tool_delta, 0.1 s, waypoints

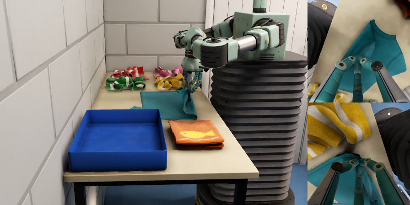R 200 444 1695, 0 100 0, 58 0 -82, 1, tips 0 -8 147, 7 4 147, -7 5 146. L 175 398 1401, -4 100 0, -42 -2 -91, 0, tips 0 5 148, 5 -3 148, -4 -6 147. Base. Camera 506, 0 31 95, 100 -1 0

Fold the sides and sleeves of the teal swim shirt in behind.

R503496491500500504546t500534474i462478460m538477461 L529481471502504500559t500463469i461522456m538526457 B500500500
